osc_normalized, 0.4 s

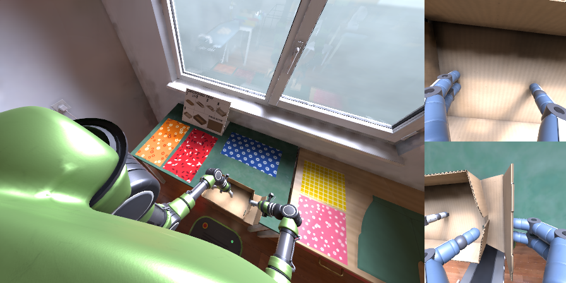R 353 -145 82, 10 16 -98, 1 -99 -16, 46, tips 0 -32 129, 12 31 130, -12 31 131. L 362 89 17, 0 1 -100, -1 -100 -1, 120, tips 0 69 145, 12 -68 147, -12 -68 147. Base. Camera 93 31 1010, 50 25 -82, 45 -89 0

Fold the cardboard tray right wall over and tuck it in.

[0.004, 0.006, 0.007, -0.008, 0.003, 0.000, 0.29, 0.000, 0.000, 0.000, 0.000, 0.000, 0.000, 0.000, 0.000, 0.000, 0.000, 0.000, 0.000, 0.000, 0.000, 0.000, -0.66, 0.000, 0.000, 0.000, 0.000, 0.000, 0.000, 0.000, 0.000, 0.000, 0.000, 0.000, 0.000]
